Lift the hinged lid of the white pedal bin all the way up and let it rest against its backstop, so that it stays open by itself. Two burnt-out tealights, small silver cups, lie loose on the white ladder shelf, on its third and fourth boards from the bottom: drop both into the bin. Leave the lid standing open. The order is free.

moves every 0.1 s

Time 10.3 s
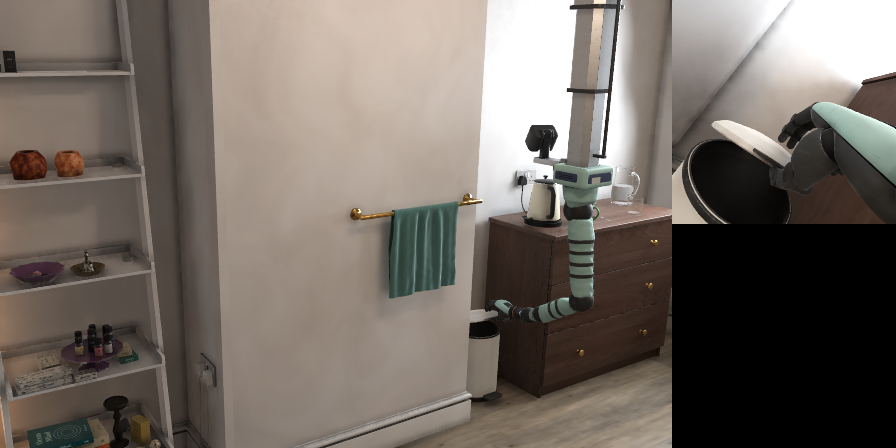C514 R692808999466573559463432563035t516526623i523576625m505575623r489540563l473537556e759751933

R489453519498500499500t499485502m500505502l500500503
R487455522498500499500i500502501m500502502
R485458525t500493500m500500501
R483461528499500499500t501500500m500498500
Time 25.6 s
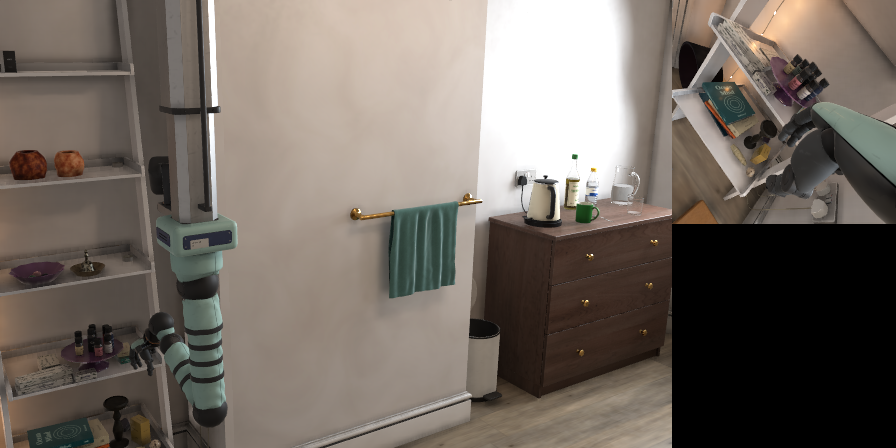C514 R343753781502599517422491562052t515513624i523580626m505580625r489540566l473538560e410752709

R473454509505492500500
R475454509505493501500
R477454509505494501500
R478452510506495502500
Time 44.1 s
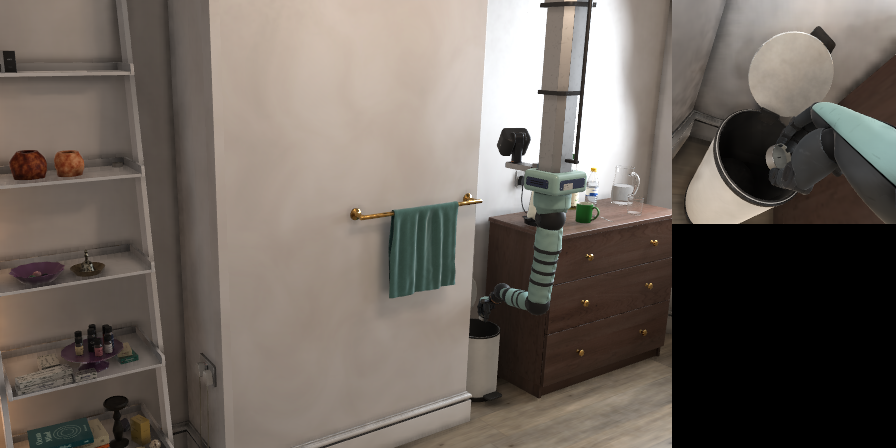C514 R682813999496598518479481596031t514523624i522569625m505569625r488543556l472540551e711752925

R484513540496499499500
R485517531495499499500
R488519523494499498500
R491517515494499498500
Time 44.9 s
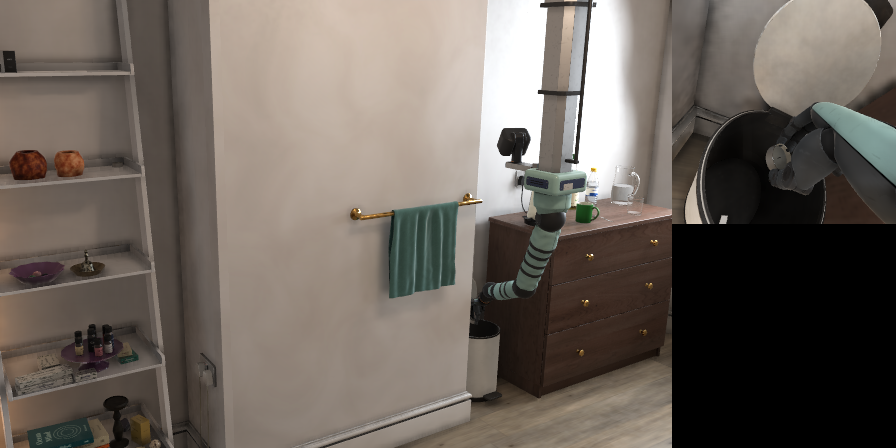C514 R675823999498600507476493597034t514521625i523570626m505570625r488543556l472540551e704744952

Rt500499500i500501500m500501500
Ri500501500m500501500
Rt500497500i500503500m500503500
R500500500t501495500i501507500m500506500r500499503l500499502
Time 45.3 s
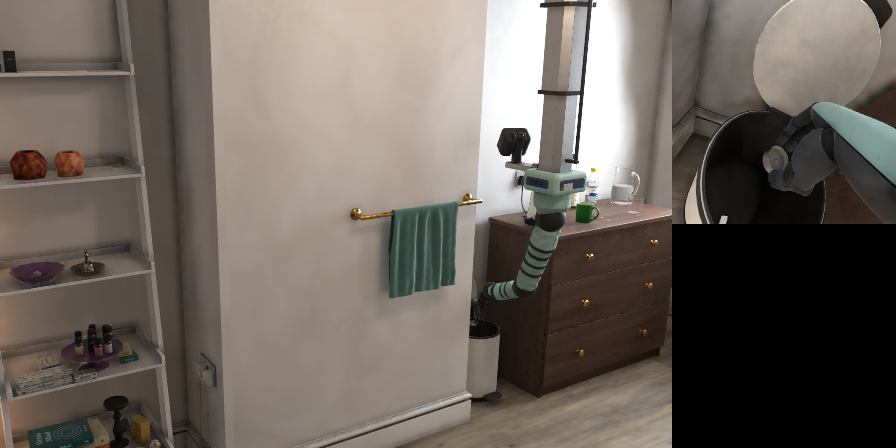C514 R675823999498600507476493597038t514519625i523572626m505572625r488543556l472540551e704744952

Rt501496500m500506500r500498506l501498505
Rr500497507l501497505
Ri500501500r500499506l500498505
Rr500500504l500499504
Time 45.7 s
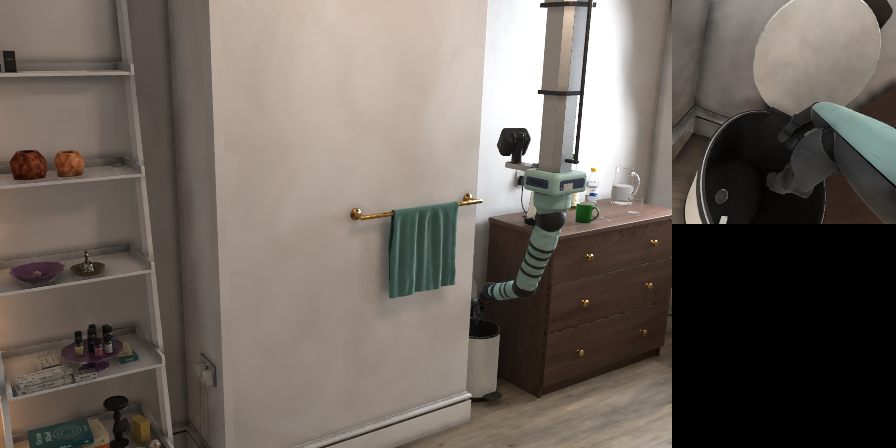C514 R675823999498600507476493597046t515516625i523578626m505577625r489540564l473537557e704744952

Rr500500503l500500503
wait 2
Rt500499500i500501500m500499500
Rt500494501i501508501m500491497
Rt500484501i502517501m500475480
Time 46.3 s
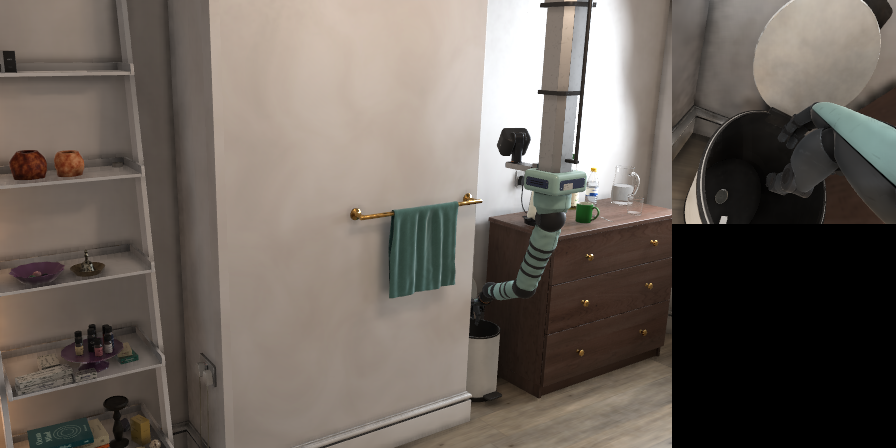C514 R675823999498600507476493597048t515515625i523580626m505575625r489540566l473537559e704744952

Rt500476499i502522499m500468460
Rt500478498i502519498m500479460
Rm500493472
Rm500499488
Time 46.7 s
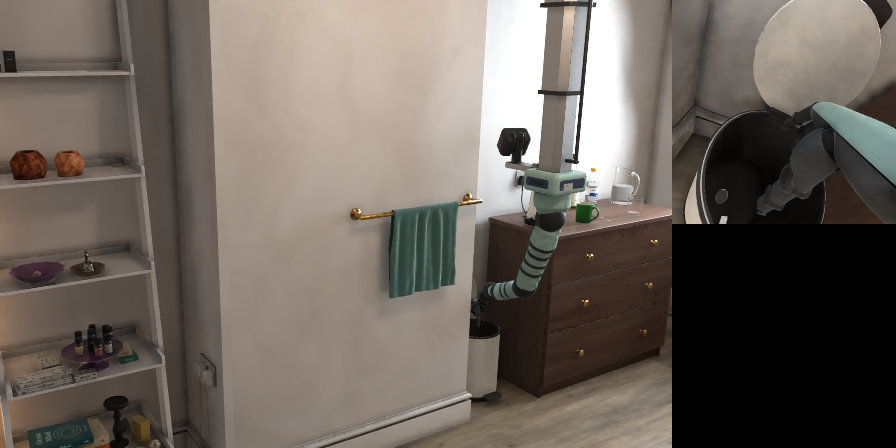C514 R675823999498600507476493597070t515490623i526604625m505544581r489540566l473537559e704744952

Rm500499494
hold
hold
hold
R500499499t501503501i500497501
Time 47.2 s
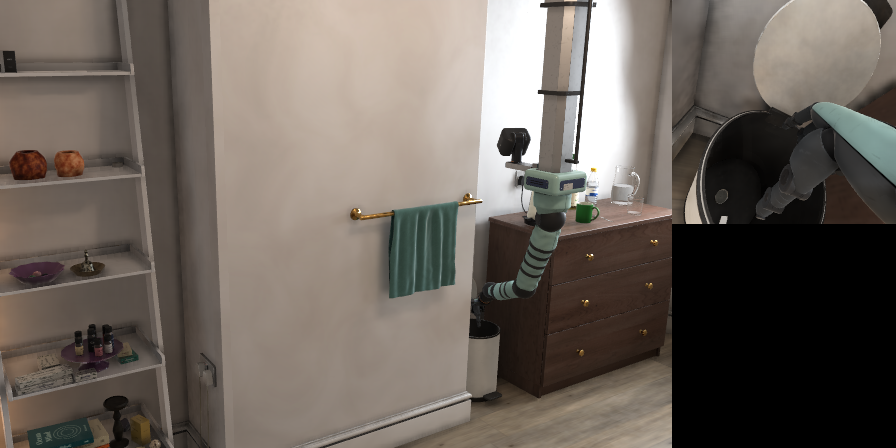C514 R675823999498600507476493597072t515488623i526605624m505543575r489540566l473537559e704744952

R503495496501501500500t500509501i499493501
R506491490503501500500t500512501i499490501
R509488481504501501500t500512500i499490500
R513486473505501501500t500511500i499490500
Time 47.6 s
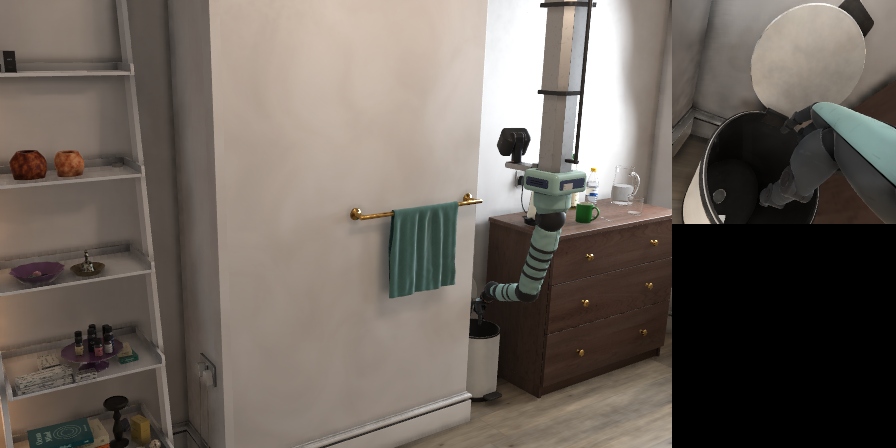C514 R677819999498599511478489597054t515500624i525594626m505543575r489540566l473537559e706747944

R515486466505502501500t500511500i499490500
R516488460504502501500i499489500
R515491455504501501500t500506500i500495500
R513493452t500504500i500495500
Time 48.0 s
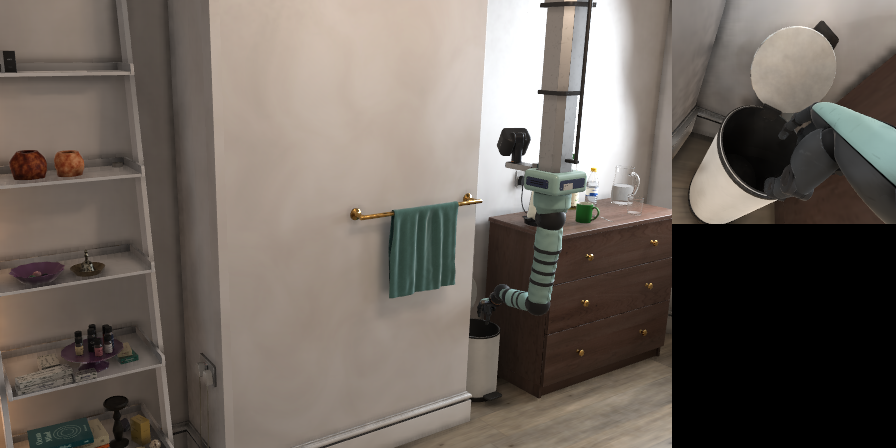C514 R684813999497598518480482596038t515510624i524582626m505543575r489540566l473537559e712752921

R510494450501500500500m500500499
R507495450501499500500t500506500i499493500m500500497r500501498l500500499
R504496450500498500500t500500501i500499500m500500499r500501500l500500501
R501496450499497500500t500501500i500497500m500500501
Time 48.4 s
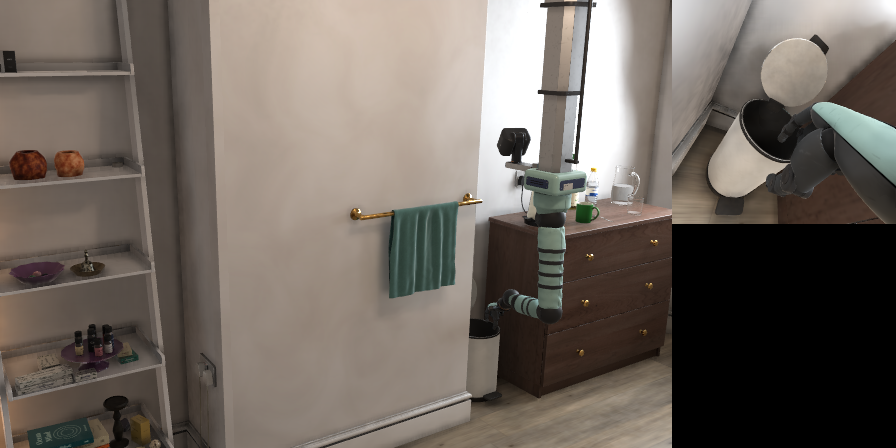C514 R688811999496598519479481596031t515515624i523577626m505543573r489541565l473537559e717751899

R499495451498496499500t500498500i500502500r500499501l500500501
R498495451498495499500
R498495451498495500500
R498495450497495500500
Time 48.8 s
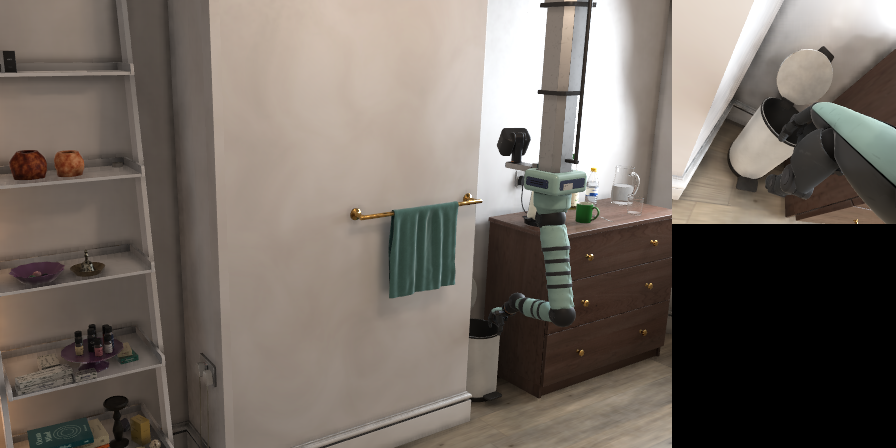C514 R687808991496599516472483595033t515513624i523579626m505543574r489540566l473537560e724746880

R498494451496494499500
R498494454496493499500
R499495462497494500500
R499496472497495500500
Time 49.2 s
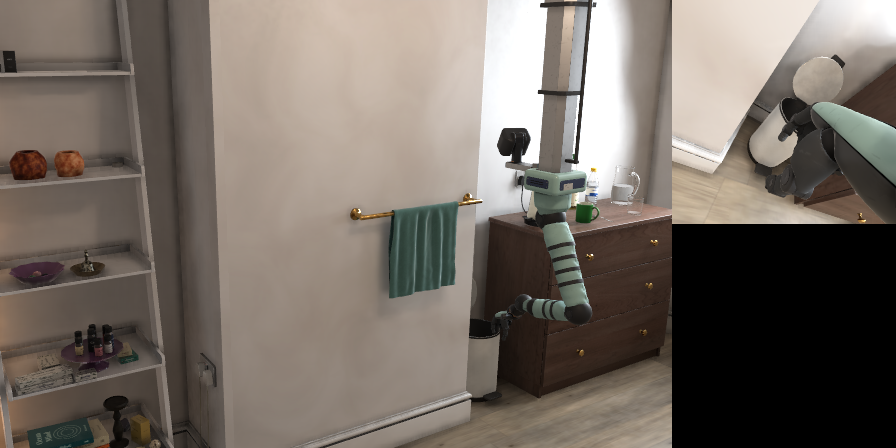C514 R687806971496599511463488592033t515513624i523579626m505543574r489540566l473537560e734738868

R499498485
hold
hold
hold
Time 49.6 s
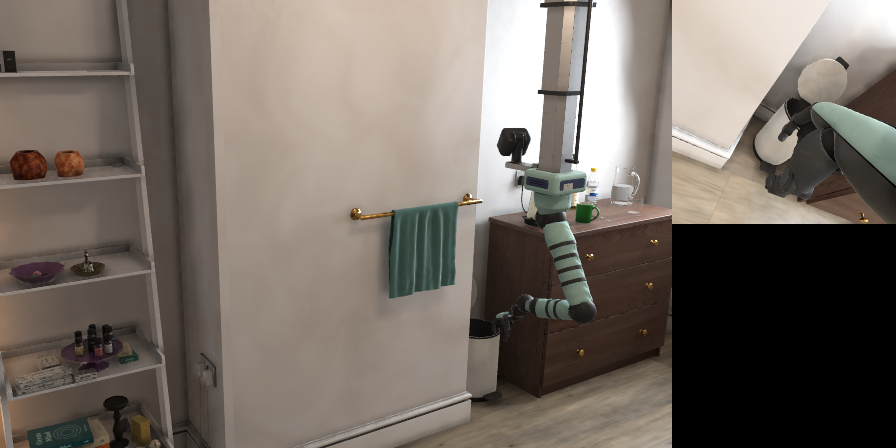C514 R687805967496599509461490592034t515513624i523579626m505543574r489540566l473537560e735737866

hold
hold
B500501500
B500504500
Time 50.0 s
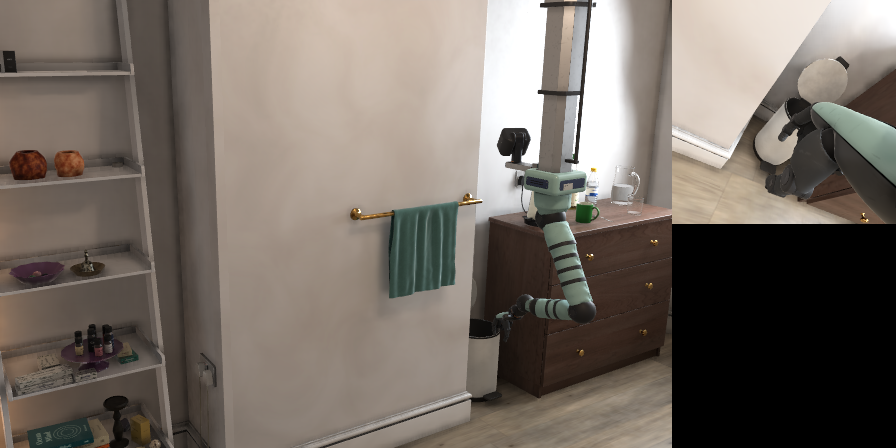C514 R687805967496599509461490592034t515513624i523579626m505543574r489540566l473537560e735737866

B500507500
B500511500
B500515500
B500519500
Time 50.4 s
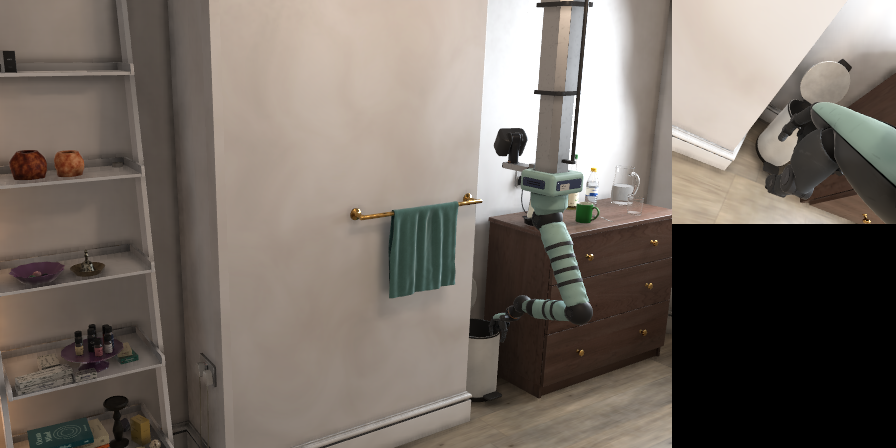C514 R682805964496599509461490592034t515513624i523579626m505543574r489540566l473537560e731737863

B500523500
B499526500
B499529500
B500533500
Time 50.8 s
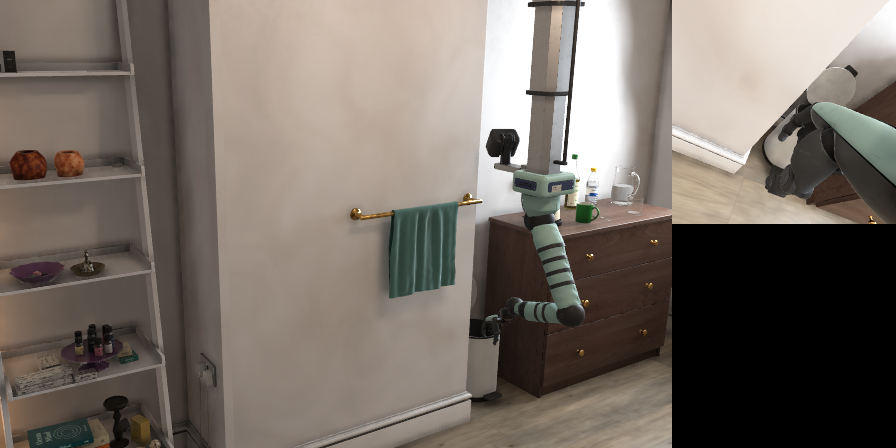C514 R672805957496599509461490592034t515513624i523579626m505543574r489540566l473537560e722737857

B500537500
B500540499
B499543499
B499546500
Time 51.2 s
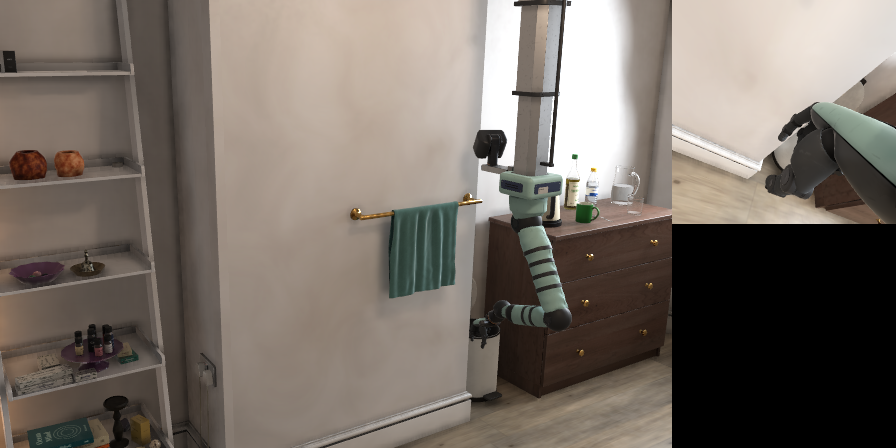C514 R656805948496599509461490592034t515513624i523579626m505543574r489540566l473537560e706737848

B500549500
B500551500
B499554500
B499557500
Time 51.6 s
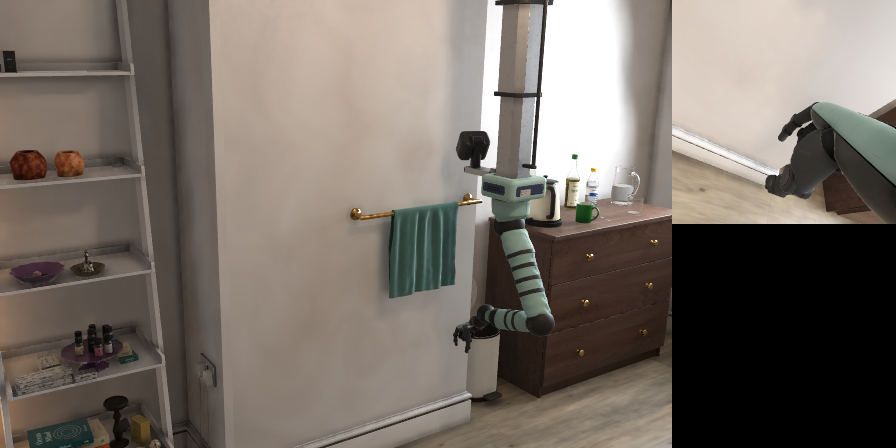C514 R639805938496599509461490592034t515513624i523579626m505543574r489540566l473537560e687737836

B499559499
B500562499
B500564500
B499566500
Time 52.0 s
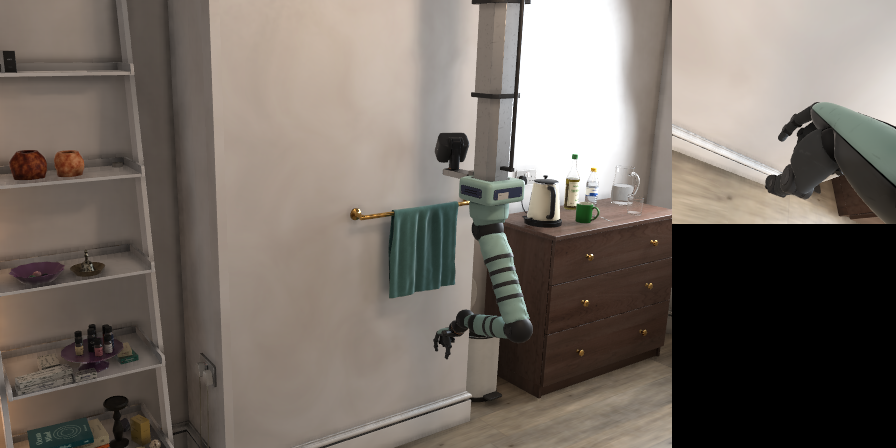C514 R612805921496599509461490592034t515513624i523579626m505543574r489540566l473537560e664737821

B499567500
B499569500
B499570500
B499571499
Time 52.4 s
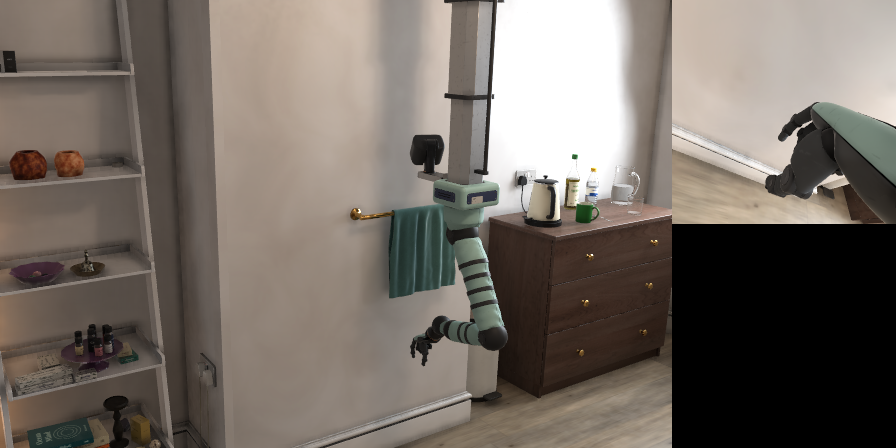C514 R586805905496599509461490592034t515513624i523579626m505543574r489540566l473537560e638737805

B500572499
B500573500
R499500500 B499574500
B499574500
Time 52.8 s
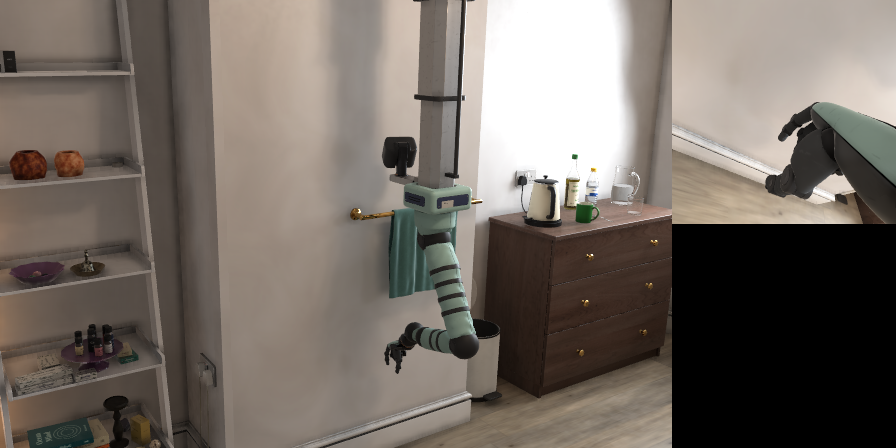C514 R558805887496599509461490592034t515513624i523579626m505543574r489540566l473537560e610737788

B499574499
B499575499
B499575500
B499574500
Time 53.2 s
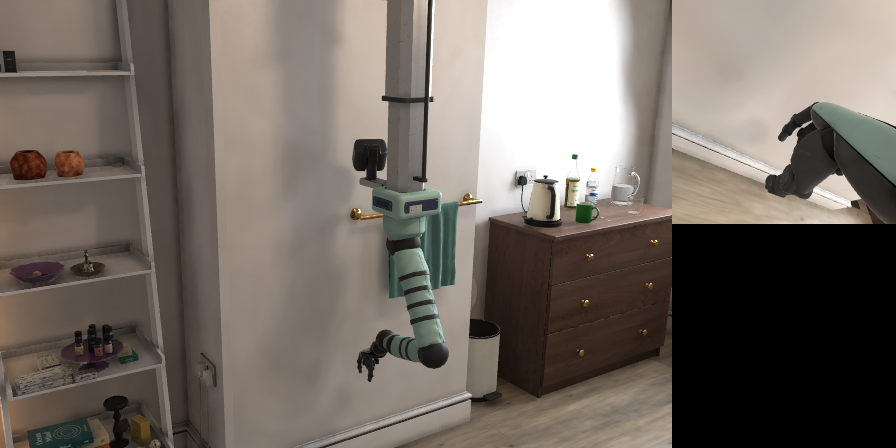C514 R530805870496599509462490592034t515513624i523579626m505543574r489540566l473537560e582737771

B499573500
B499573500
B500572499
B500571499
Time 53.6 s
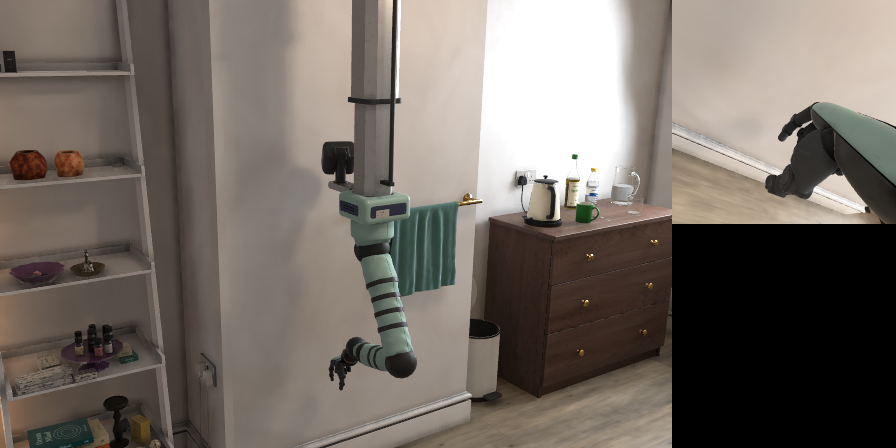C514 R502805853496599509462490592034t515513624i523579626m505543574r489540566l473537560e554737754

B499569500
B499568500
B499566500
B499564500
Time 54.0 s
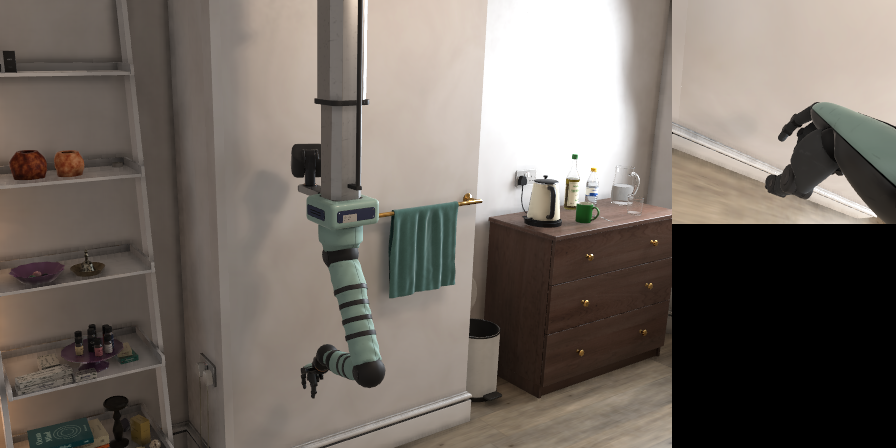C514 R477805837496599509462490592034t515513624i523579626m505543574r489540566l473537560e529737738

B500562499
B500560499
B499558500
B499555500
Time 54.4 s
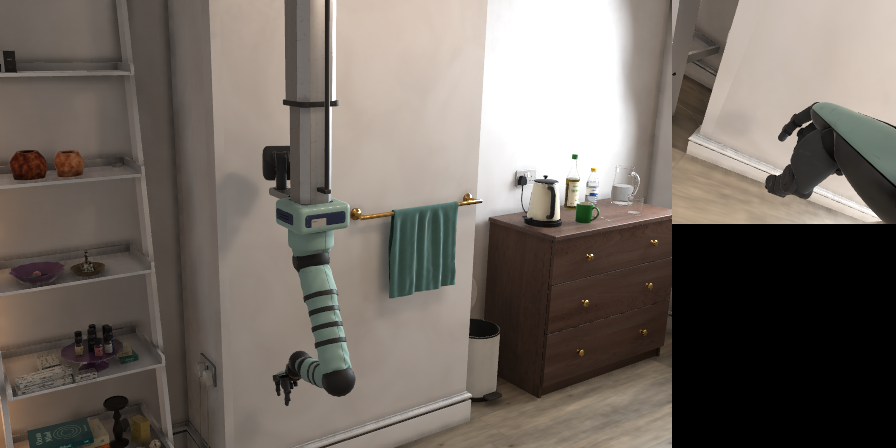C514 R454805823496599509462490592034t515513624i523579626m505543574r489540566l473537560e506737724

B499553500
B500550500
B500547500
B500544499
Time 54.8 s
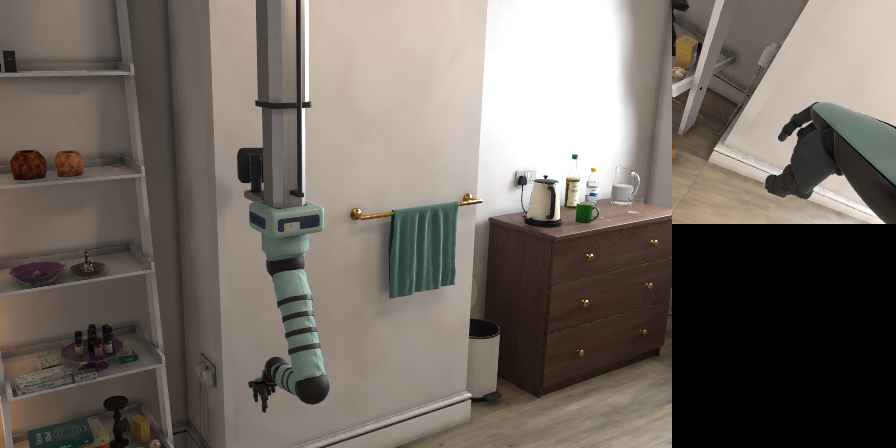C514 R436805812496599509462490592034t515513624i523579626m505543574r489540566l473537560e486737712

B499541499
B499538500
B500534500
B500531500
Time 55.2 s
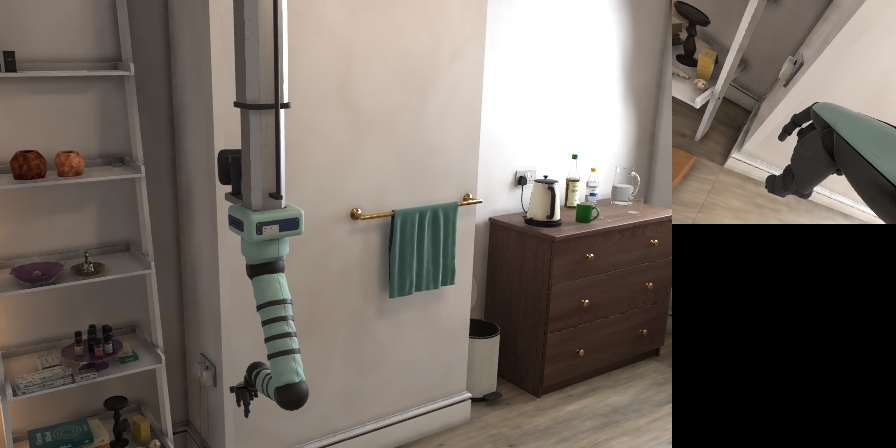C514 R422805804496599509462490592034t515513624i523579626m505543574r489540566l473537560e472737703

B500527500
B500523500
B499520500
B499517500
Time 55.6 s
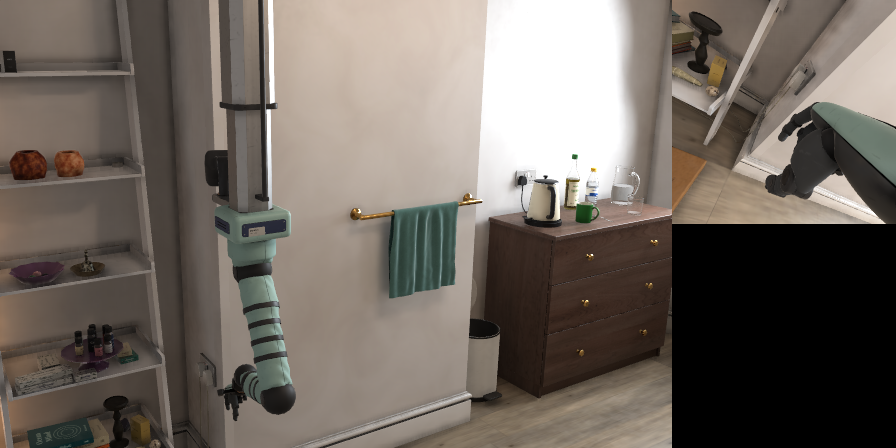C514 R414805799496599509462490592034t515513624i523579626m505543574r489540566l473537560e463737697

B500513500
B500508500
B500504500
hold
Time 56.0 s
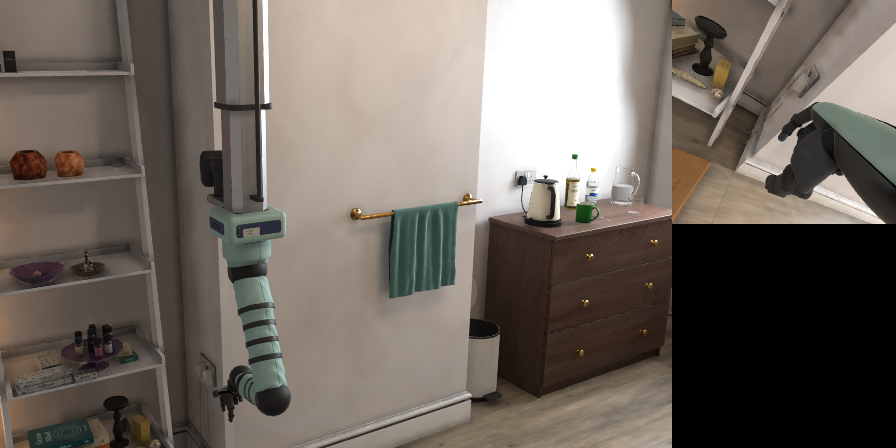C514 R411805797496599509462490592034t515513624i523579626m505543574r489540566l473537560e459737695

hold
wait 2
R500498500
R500494500e500494500
R500491500e500489500
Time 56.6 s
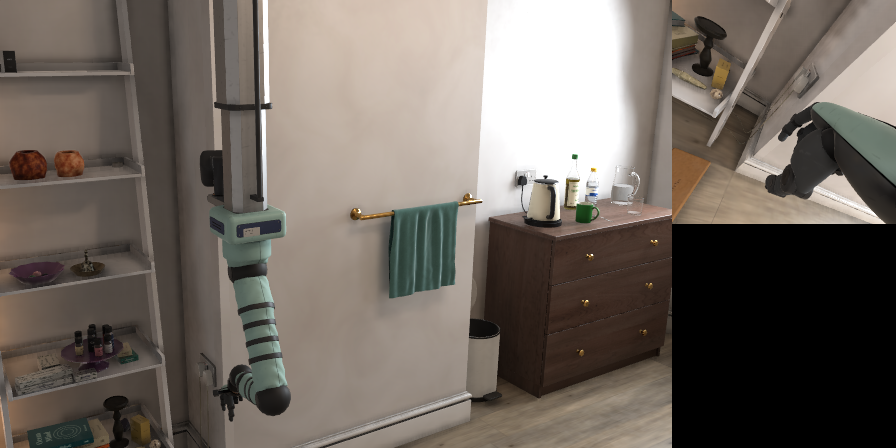C514 R411804797496599509462490592034t515513624i523579626m505543574r489540566l473537560e459736695

R500488500e500487500
R500485500e500485500
R500482500e500482500
R500480500e500480500
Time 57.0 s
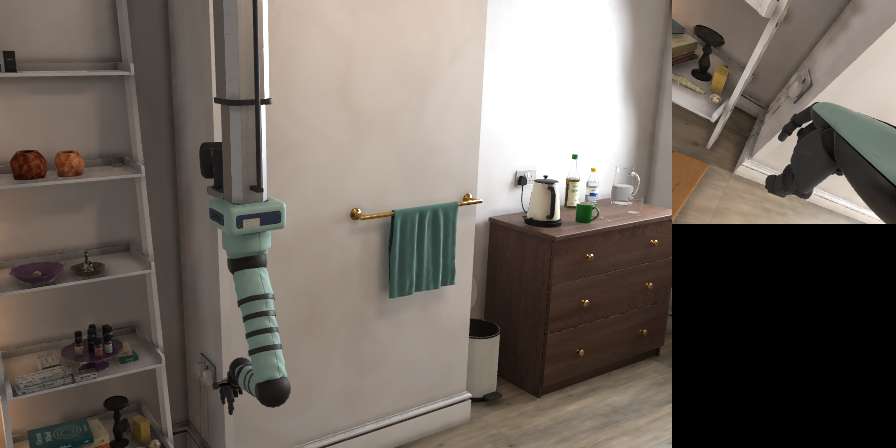C514 R411798797496599509462490592034t515513624i523579626m505543574r489540566l473537560e459729695

R500477500e501479500
R500474500e501479499
R500477500e500480499
R500481500e500481500
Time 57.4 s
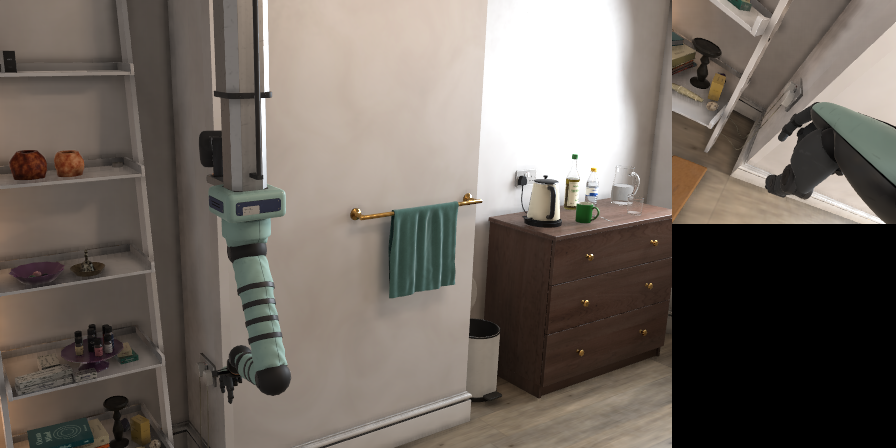C514 R411787797496599509462490592034t515513624i523579626m505543574r489540566l473537560e459720695

R500482500e500481500
R500481500e500481500
R500480500e500481500
R500481500e500481500
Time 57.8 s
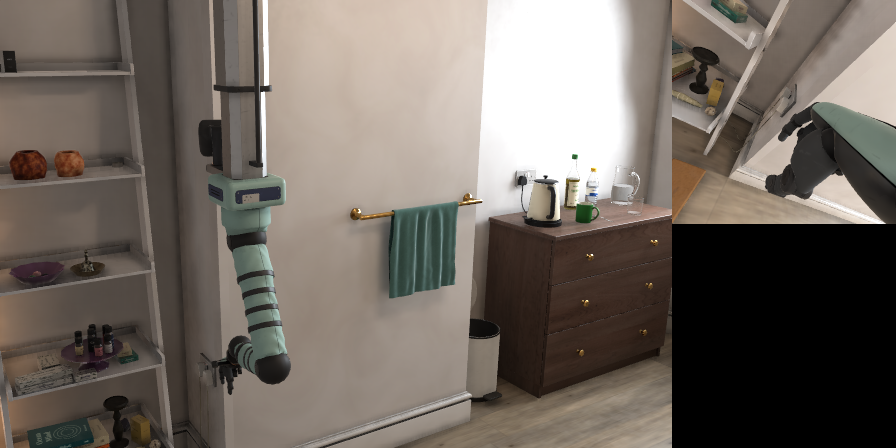C514 R411778797496599509462490592034t515513624i523579626m505543574r489540566l473537560e459711695

R500482500e500481500
R500481500e500480500
R500481500e500480500
R500480500e500480500
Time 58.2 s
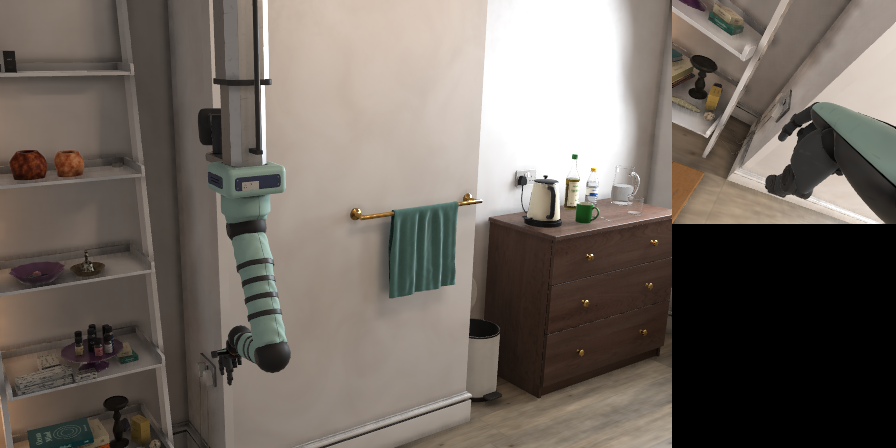C514 R411770797496599509462490592034t515513624i523579626m505543574r489540566l473537560e459702695

R500479500e500480500
R500480500e500480500
R500481500e500480500
R500480500e500480500
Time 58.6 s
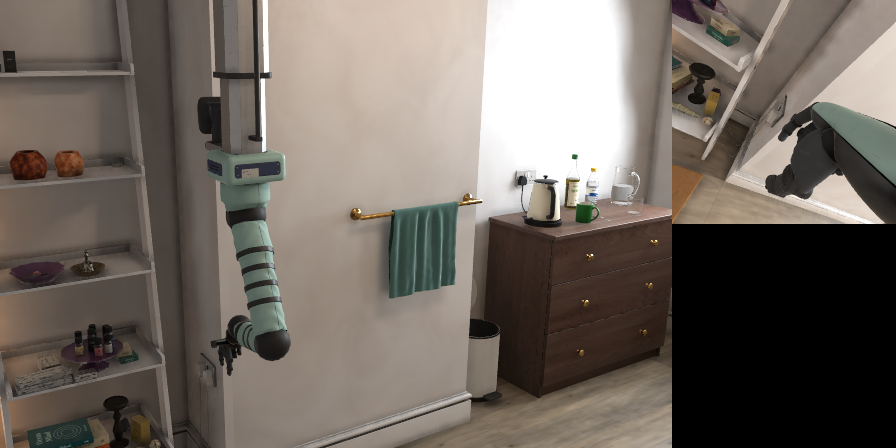C514 R411761797496599509462490592034t515513624i523579626m505543574r489540566l473537560e459693695

R500480500e500480500
R500480500e500480500
R500481500e500480500
R500481500e500480500
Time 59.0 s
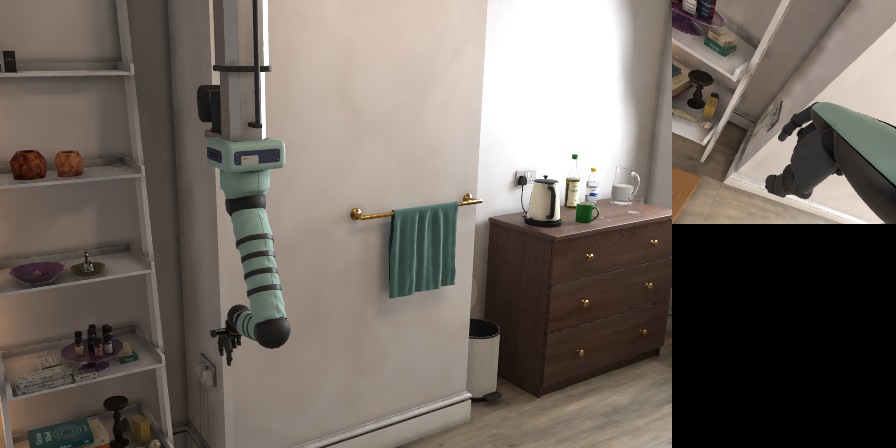C514 R411752797496599509462490592034t515513624i523579626m505543574r489540566l473537560e459684695

R500479500e500480500
R500479500e500480500
R500480500e500480500
R500482500e500480500
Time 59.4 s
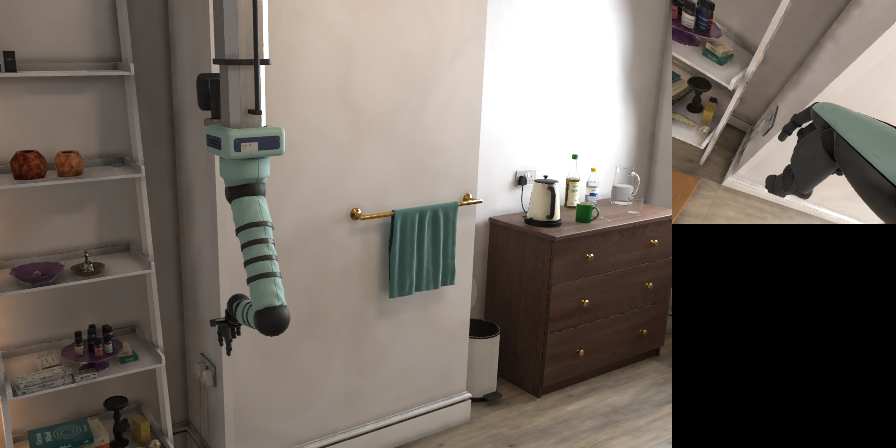C514 R411743797496599509462490592034t515513624i523579626m505543574r489540566l473537560e459676695

R500480500e500480500
R500480500e500480500
R500480500e500480500
R500480500e500480500
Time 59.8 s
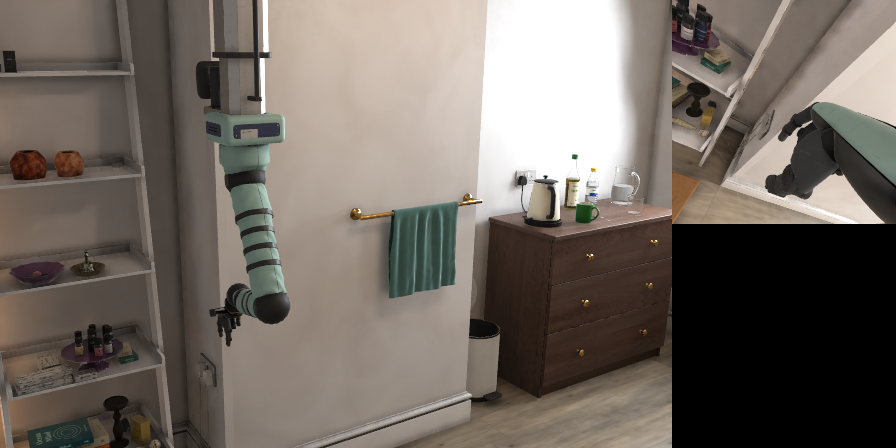C514 R411734797496599509462490592034t515513624i523579626m505543574r489540566l473537560e459667695

R500479500e500480500
R500480500e500480500
R500481500e500480500
R500481500e500480500
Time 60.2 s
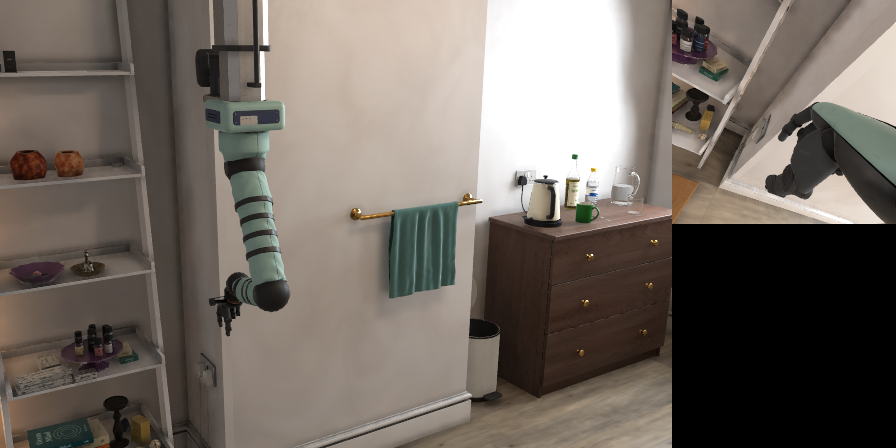C514 R411725797496599509462490592034t515513624i523579626m505543574r489540566l473537560e459658695

R500480500e500480500
R500479500e500480500
R500480500e500480500
R500480500e500480500
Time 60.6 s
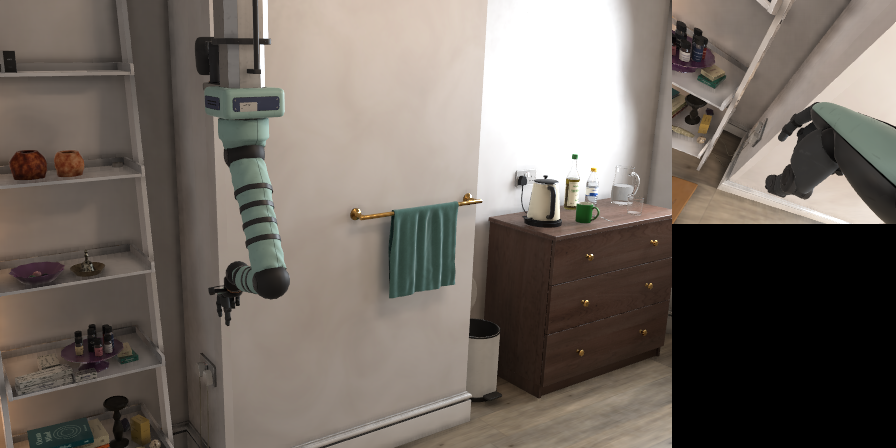C514 R411716797496599509462490592034t515513624i523579626m505543574r489540566l473537560e459649695

R500480500e500480500
R500482500e500480500
R500485500e499481501
R500488500e499483501
